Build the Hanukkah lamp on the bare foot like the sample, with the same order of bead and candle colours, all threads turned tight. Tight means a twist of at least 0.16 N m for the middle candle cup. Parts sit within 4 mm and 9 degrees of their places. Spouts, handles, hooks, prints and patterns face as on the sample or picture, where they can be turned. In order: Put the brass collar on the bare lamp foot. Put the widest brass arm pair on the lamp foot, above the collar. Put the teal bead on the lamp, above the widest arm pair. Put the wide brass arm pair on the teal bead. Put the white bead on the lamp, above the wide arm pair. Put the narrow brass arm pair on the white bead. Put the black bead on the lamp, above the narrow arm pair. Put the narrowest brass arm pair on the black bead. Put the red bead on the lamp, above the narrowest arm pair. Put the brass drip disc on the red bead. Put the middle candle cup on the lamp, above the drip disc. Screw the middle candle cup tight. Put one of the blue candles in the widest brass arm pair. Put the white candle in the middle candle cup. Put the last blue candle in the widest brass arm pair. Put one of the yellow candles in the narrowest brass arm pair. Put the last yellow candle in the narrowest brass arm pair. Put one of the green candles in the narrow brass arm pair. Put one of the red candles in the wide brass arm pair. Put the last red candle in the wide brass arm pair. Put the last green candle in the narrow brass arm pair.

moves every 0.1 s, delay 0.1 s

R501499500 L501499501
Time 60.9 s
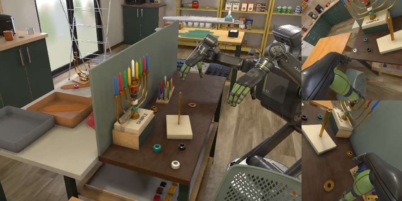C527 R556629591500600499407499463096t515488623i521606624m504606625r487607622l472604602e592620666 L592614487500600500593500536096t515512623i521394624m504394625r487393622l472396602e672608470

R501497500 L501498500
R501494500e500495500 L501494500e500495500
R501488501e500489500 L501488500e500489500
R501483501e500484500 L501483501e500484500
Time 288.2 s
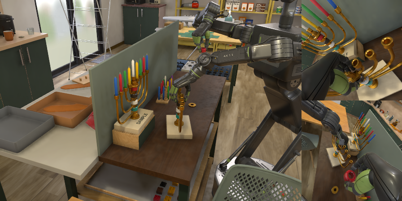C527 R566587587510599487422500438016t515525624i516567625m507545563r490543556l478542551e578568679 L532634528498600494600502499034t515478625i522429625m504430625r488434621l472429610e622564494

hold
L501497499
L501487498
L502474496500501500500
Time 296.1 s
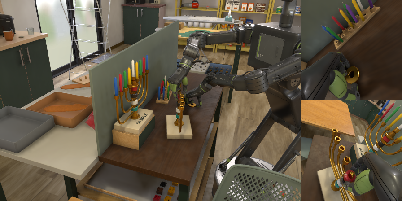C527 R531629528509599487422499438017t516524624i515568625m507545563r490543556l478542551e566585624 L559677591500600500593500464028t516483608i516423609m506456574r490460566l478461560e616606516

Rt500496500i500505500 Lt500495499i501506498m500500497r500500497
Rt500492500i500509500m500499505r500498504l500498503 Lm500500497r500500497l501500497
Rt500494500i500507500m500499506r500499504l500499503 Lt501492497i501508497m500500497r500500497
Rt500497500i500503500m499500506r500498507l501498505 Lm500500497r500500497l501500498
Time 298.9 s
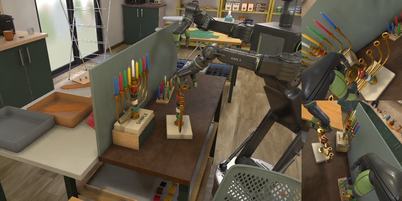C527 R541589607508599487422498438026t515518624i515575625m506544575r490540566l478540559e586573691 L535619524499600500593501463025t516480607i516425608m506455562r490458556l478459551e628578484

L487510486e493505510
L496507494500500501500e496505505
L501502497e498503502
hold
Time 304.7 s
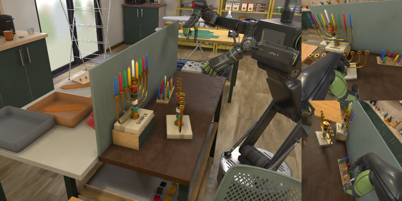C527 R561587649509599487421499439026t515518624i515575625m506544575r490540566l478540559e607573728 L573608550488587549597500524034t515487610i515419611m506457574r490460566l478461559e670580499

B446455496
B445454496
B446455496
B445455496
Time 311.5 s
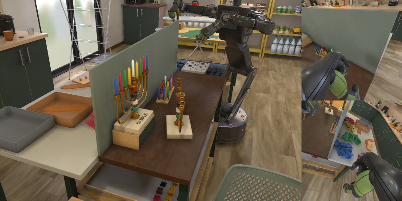C527 R546587807512599490444499417026t515518624i515575625m506544575r490540566l478540559e564573900 L588607717473586542585500553034t515487610i515419611m506457574r490460566l478461559e695580703

B532467549
B538461559
B543458565
B546455569
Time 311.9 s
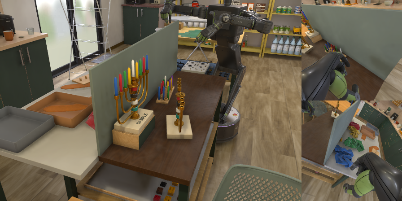C527 R530588790514599492456499410026t515518624i515575625m506544575r490540566l478540559e540573887 L585608707468587538576500565034t515487610i515419611m506457574r490460566l478461559e694580707

B547454572
B548453575
B547454573
B546455569
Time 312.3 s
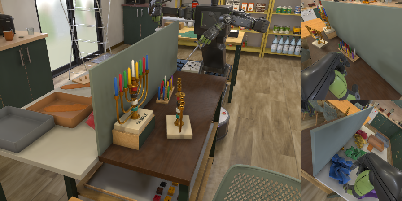C527 R513588759515599495477499403026t515518624i515575625m506544575r490540566l478540559e502573857 L585608690460587530560500580034t515487610i515419611m506457574r490460566l478461559e692580714

B542459563
B537464557
B531468549
B524474539
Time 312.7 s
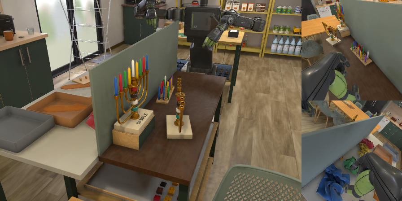C527 R504588730516599499496499400026t515518624i515575625m506544575r490540566l478540559e475573823 L587608676455587522545500590034t515487610i515419611m506457574r490460566l478461559e689580720

B517482528
B510490516
hold
hold
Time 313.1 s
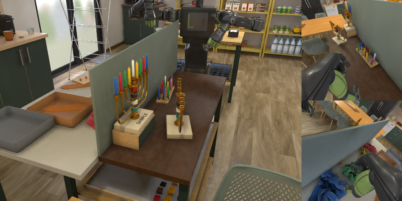C527 R503588719516599500503499400026t515518624i515575625m506544575r490540566l478540559e464573806 L589608671454587519538500593034t515487610i515419611m506457574r490460566l478461559e688580722

hold
hold
hold
hold
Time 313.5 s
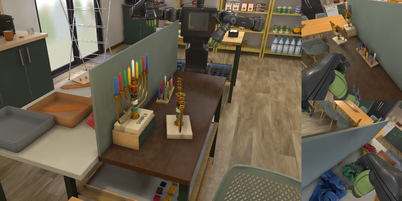C527 R503587720516599499503499400026t515518624i515575625m506544575r490540566l478540559e464573806 L590608671454587519538500592034t515487610i515419611m506457574r490460566l478461559e687580722

hold
hold
hold
hold
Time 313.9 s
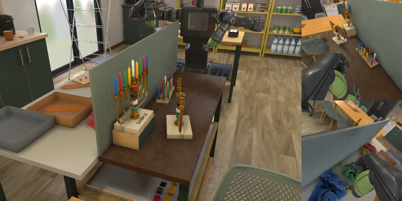C527 R503588719516599500503499400026t515518624i515575625m506544575r490540566l478540559e464573806 L589608671454587519538500592034t515487610i515419611m506457574r490460566l478461559e687580722

R502509493500501499500t500502500i500499500
R502520484500502498500t500506500i500495500m500500498r500501498
R502530476499503496500t500502500i500499500m500500499r500500499
R503536472499505495500t500506499i500494499m500500499r500500499l501500499
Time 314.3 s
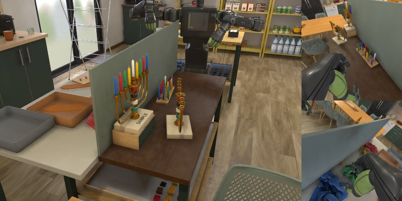C527 R504595713519598499500499400021t515522624i515572625m506544573r490540565l478540559e465575803 L590608671454587519538500592034t515487610i515419611m506457574r490460566l478461559e687580722

R504541470499506494500t500498500i500501500m500500501r500500501l501499500
R504540469499507493500
R503541469499507493500l500500501
R503540469498507493500
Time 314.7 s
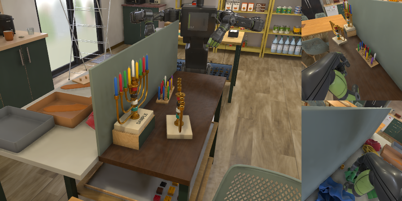C527 R505611701527596497492499400022t515521624i515573625m506544574r490540566l479539559e466580798 L590608671454587519538500592034t515487610i515419611m506457574r490460566l478461559e687580722

R504541469498507493500
R504540469498507493500e510517477
R503541468498507493500e512517475
R503541469498507493500e514519474
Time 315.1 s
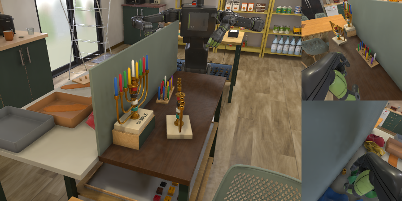C527 R506631685538592491481498402023t515520624i515573625m506544574r490540566l479539560e470589787 L590608671454587519538500592034t515487610i515419611m506457574r490460566l478461559e687580722

R503541469499507493500
R503541470499506494500
R503541471498506494500
R503541474498506494500
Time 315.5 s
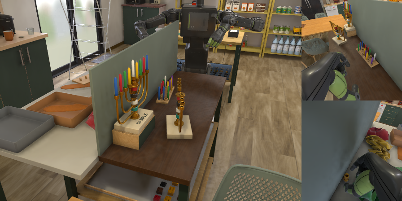C527 R508650671546588486472500404023t515520624i515573625m506544574r490540566l479539560e478598776 L590608671454587519538500592034t515487610i515419611m506457574r490460566l478461559e687580722

R502533484
R501524494499502499500
R500512499
R500503501
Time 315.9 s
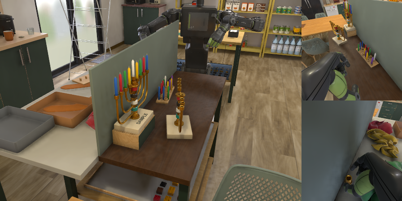C527 R508661666549586484469500405023t515520624i515573625m506544574r490540566l479539560e483604772 L590608671454587519538500592034t515487610i515419611m506457574r490460566l478461559e687580722

hold
hold
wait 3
R500497501
hold
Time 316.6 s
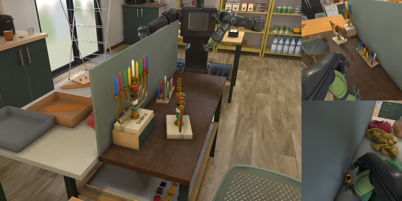C527 R508661666549586484468500405023t515520624i515573625m506544574r490540566l479539560e483605772 L590608671454587519538500592034t515487610i515419611m506457574r490460566l478461559e687580722

hold
hold
R502504501t500505500i500496500
R504509501
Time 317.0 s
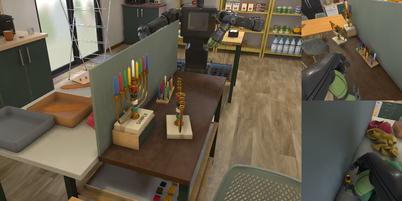C527 R508662666549586483468500405022t515521624i515572625m506544574r490540566l479539560e484605772 L590608671454587519538500592034t515487610i515419611m506457574r490460566l478461559e687580722

R504511501
R502509501t499500500i499500500
Rt500504499i500496499m500500499r500500499l500500499
Rt500501500i500498500m500499500r499500500l500499500
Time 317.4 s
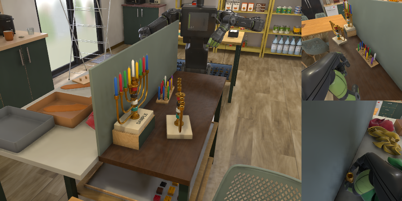C527 R509666666549586484468500405017t515525624i515570625m506544574r490540566l479539560e485607771 L590608671454587519538500592034t515487610i515419611m506457574r490460566l478461559e687580722

Rt500502500i500498500m500499500r500500499l500500499
Rt501506499i501494499m500500498r500500498l500500498
R500499501t500500501i500500501m500501500r501500500l501500500
Rt499501501i499499501r500500501l500500501
R501499502501500500500t499502501i499498501
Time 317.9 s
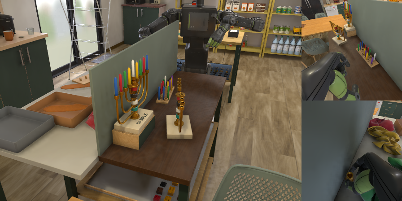C527 R509666666549586483468500405010t516529624i516565625m506543573r490540565l479539558e485607771 L590608671454587519538500592034t515487610i515419611m506457574r490460566l478461559e687580722

R501499502t500505500i500495500m500500501l500500501
Rt500505500i500494500
Rt500501500i500497500
Rt500507498i501492498m500500499r500500499l500500499
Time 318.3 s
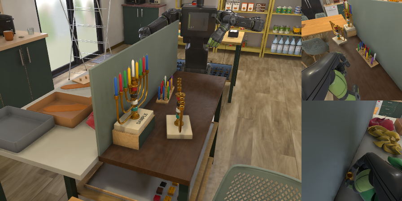C527 R509666666549586484468501405008t515531625i515564626m506544574r490540566l479539560e485607771 L590608671454587519538500592034t515487610i515419611m506457574r490460566l478461559e687580722

Rt501514496i502486496m500500497r500500497l501500497
Rt502517495i503483494
Rm500500497r500500497l501501497
Rm500500497r500500497
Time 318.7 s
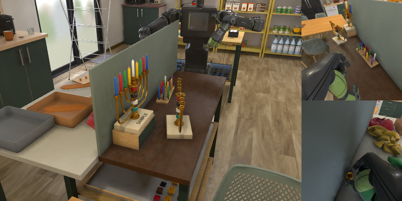C527 R509666666549586484468501405006t514532625i515561626m507544572r490540564l479539557e485607771 L590608671454587519538500592034t515487610i515419611m506457574r490460566l478461559e687580722

R500493502m500500497r500500497l500500498 L505495504
R500484505m500500497r500500497l500500498 L514488510500498500500
R500472512499499500500 L526482516500496500500
R500464523m500500497r500501497l500501498 L536477522500495500500
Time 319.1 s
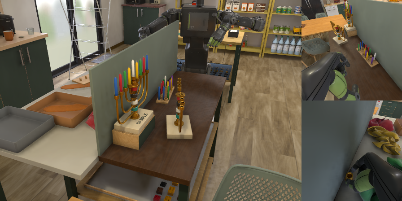C527 R508662667549586484469501405006t515532625i516561626m507544568r490540560l479540554e482604774 L593605673454587518536500593034t515487610i515419611m506457574r490460566l478461559e693579725

R499461530500498501500 L537479523500496500500
R499462533m500500497l500501498 L530486519500497500500
R499462533500497500500r500501499 L519493512
R499464534
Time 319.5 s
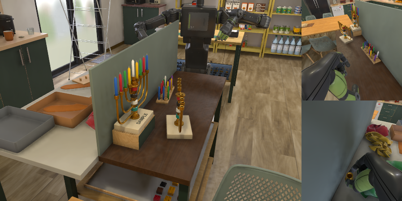C527 R508648678548586485470500405006t515532625i516561626m507544565r490541557l478541552e474598783 L607598681452587515531500595034t515487610i515419611m506457574r490460566l478461559e702577733

R498464534500497500500m500501498r499501499l500501499
R498464534
R499464535500497500500
R500465535r500501499
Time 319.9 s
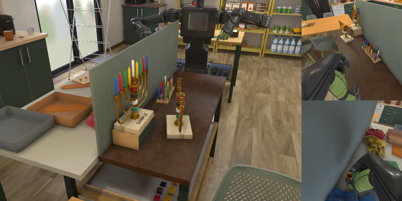C527 R507631695548587486474499404006t514532625i516561626m507545562r490542556l478542551e466589800 L608598682453587515531500595034t515487610i515419611m506457574r490460566l478461559e703577734

R500470531500498500500
R500478524501498500500 L501499501
R500487515
R500494507
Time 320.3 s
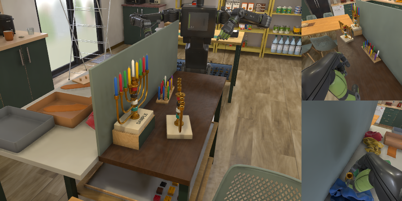C527 R507621706548587487476499403006t514532625i516561626m507545562r490543556l478542551e464585808 L608598682453587515531500595034t515487610i515419611m506457574r490460566l478461559e703577734

hold
hold
hold
B499501498
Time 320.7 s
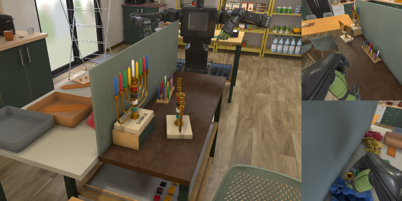C527 R507620707548587488477500403006t514532625i516561626m507545562r490543556l478542551e464584809 L608598682453587516531500595034t515487610i515419611m506457574r490460566l478461559e703577734

B495505492
B490511483
B485518474
B480524465
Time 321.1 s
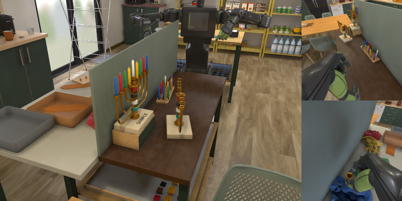C527 R506621711548587487474500403006t514532625i516561626m507545562r490543556l478542551e466584814 L607598683453587517533500594034t515487610i515419611m506457574r490460566l478461559e704577733

B475530457
B471535450
B467540444
B464544437
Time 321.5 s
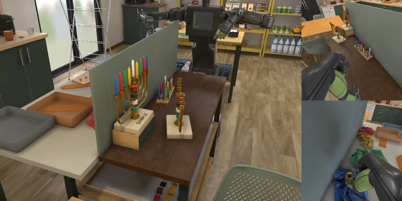C527 R510620733546587480461500408006t514532625i516561626m507545562r490543556l478542551e488584845 L605598691456587523547500588034t515487610i515419611m506457574r490460566l478461559e709577725

R502499500 B462548432
B460550428
B458554424
B457555423
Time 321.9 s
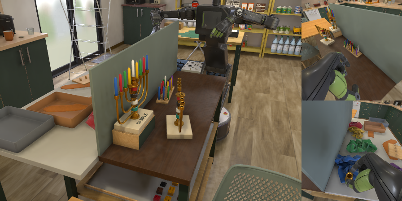C527 R518620760541587472445500417006t514532625i516561626m507545562r490543556l478542551e513584870 L604598701461587531562500579034t515487610i515419611m506457574r490460566l478461559e712577717

B456556422
B456556420
B457555422
B458554424
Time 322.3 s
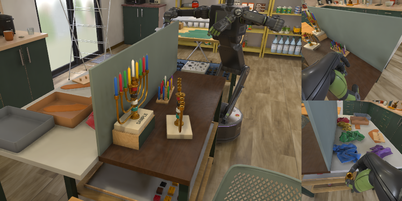C527 R539620796532587462425500434006t514532625i516561626m507545562r490543556l478542551e569584906 L607598716470587540580500560034t515487610i515419611m506457574r490460566l478461559e714577702

B459553426
B461549430
B464545435
B467541441
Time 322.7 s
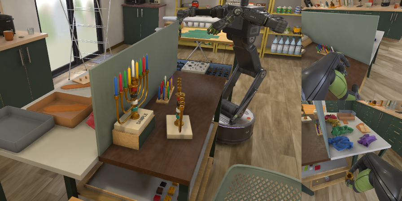C527 R562620820523587456412500452006t514532625i516561626m507545562r490543556l478542551e614584921 L611598727480587546591500541034t515487610i515419611m506457574r490460566l478461559e713577690

B470536448
B474531455
B478526462
B483520470
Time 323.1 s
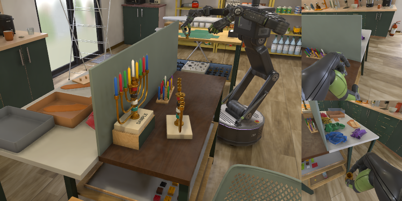C527 R580620832517587453406500465006t514532625i516561626m507545562r490543556l478542551e640584925 L615598734486587548596500528034t515487610i515419611m506457574r490460566l478461559e711577684

B488514479
B493508488
hold
hold
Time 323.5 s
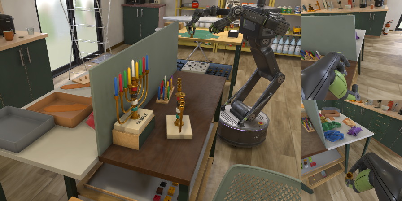C527 R589620837514587452404500472006t514532625i516561626m507545562r490543556l478542551e655584926 L618598737490587549598500521034t515487610i515419611m506457574r490460566l478461559e710577681

hold
hold
hold
hold
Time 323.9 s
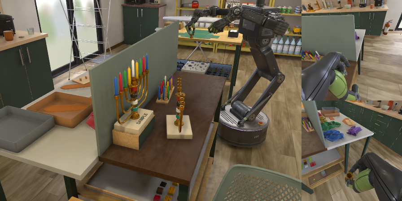C527 R588621838514587452404500471006t514532625i516561626m507545562r490543556l478542551e655584926 L616598737490587549598500521034t515487610i515419611m506457574r490460566l478461559e710577681

hold
hold
hold
hold
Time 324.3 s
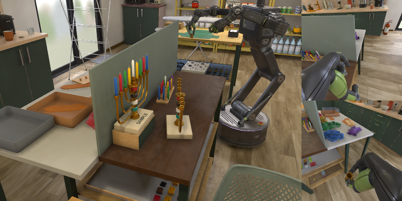C527 R588620837514587452404500471006t514532625i516561626m507545562r490543556l478542551e655584926 L617598737490587549598500521034t515487610i515419611m506457574r490460566l478461559e710577681

B500501500
B501506499
B503513497
B505522496
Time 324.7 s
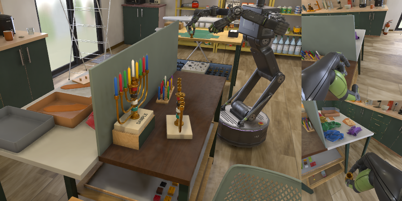C527 R589620837514587452404500472006t514532625i516561626m507545562r490543556l478542551e656584923 L617598737490587548598500521034t515487610i515419611m506457574r490460566l478461559e710577678

B506530495
B507537494
B509543492
B510549491
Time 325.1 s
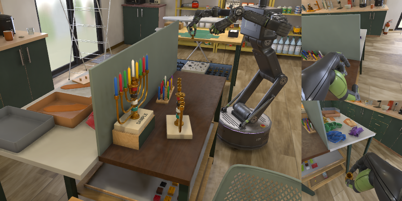C527 R590620824513587452404500473006t514532625i516561626m507545562r490543556l478542551e659584909 L617598724491587549598500519034t515487610i515419611m506457574r490460566l478461559e709577663

B511555490
B512559489
B513562489
B514564489
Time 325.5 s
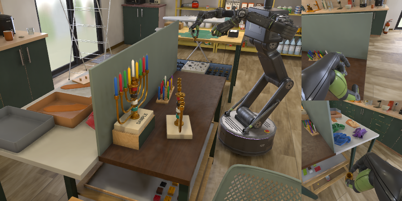C527 R593620805512587452403500476006t514532625i516561626m507545562r490543556l478542551e664584886 L616598703492587549599500516034t515487610i515419611m506457574r490460566l478461559e706577638

B514565488
B514567488
B513565488
B513563489
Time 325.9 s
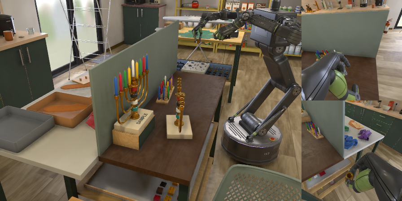C527 R594620783510587451402500479006t514532625i516561626m507545562r490543556l478542551e668584865 L615598681494587549599500513034t515487610i515419611m506457574r490460566l478461559e703577617

B513561489
B512558489
B511553490
B510548492
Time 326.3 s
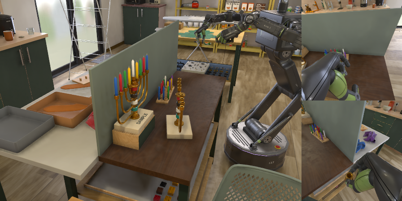C527 R596620757508587451401500483006t514532625i516561626m507545562r490543556l478542551e673584835 L613598654495587550600500509034t515487610i515419611m506457574r490460566l478461559e697577585

B509542493
B507535493
B505527495
B504520497
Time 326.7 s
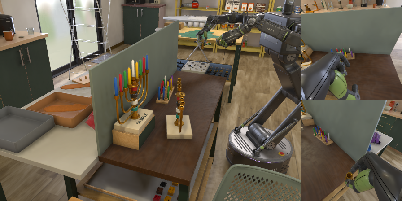C527 R596620744507587451401500485006t514532625i516561626m507545562r490543556l478542551e675584823 L611598640496587550600500507034t515487610i515419611m506457574r490460566l478461559e695577572

B502512498
hold
hold
B500500500
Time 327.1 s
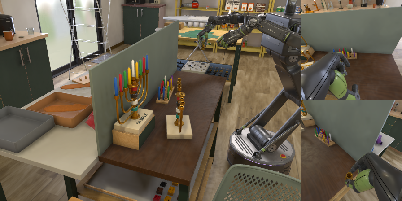C527 R596620739507587451401500486006t514532625i516561626m507545562r490543556l478542551e676584817 L610598635497587550600500506034t515487610i515419611m506457574r490460566l478461559e694577567

B501502500
B503506499
B506512498
B509518496
